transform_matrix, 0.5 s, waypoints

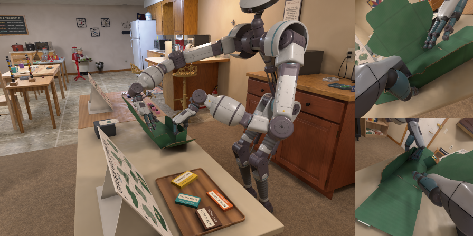R 797 -172 13, 0 0 -100, -6 100 0, 36, tips 73 128 92, 38 178 119, 7 190 126. L 657 70 22, 1 -1 -100, -100 -7 -1, 0, tips 20 -44 153, 26 -61 153, 6 -62 152. Base. Camera 1127 1207 586, -35 -87 -35, -93 38 -2
right matrix: -0.998 -0.061 0.001 0.797 -0.061 0.998 -0.001 -0.172 -0.001 -0.001 -1.000 0.013; gripper: 0.036; thumb: 0.073 0.128 0.092; index: 0.038 0.178 0.119; middle: 0.007 0.190 0.126
left matrix: 0.073 -0.997 0.012 0.657 -0.997 -0.074 -0.014 0.070 0.015 -0.010 -1.000 0.022; gripper: 0.000; thumb: 0.020 -0.044 0.153; index: 0.026 -0.061 0.153; middle: 0.006 -0.062 0.152
base: 0.000 0.000 0.000

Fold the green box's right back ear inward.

right matrix: -0.998 -0.058 0.004 0.781 -0.058 0.998 -0.002 -0.229 -0.004 -0.002 -1.000 0.026; gripper: 0.035; thumb: 0.072 0.128 0.092; middle: 0.006 0.191 0.123
left matrix: 0.072 -0.997 0.000 0.657 -0.997 -0.072 -0.001 0.074 0.001 0.000 -1.000 0.011; thumb: 0.025 -0.075 0.141; index: 0.028 -0.046 0.146; middle: 0.006 -0.059 0.150
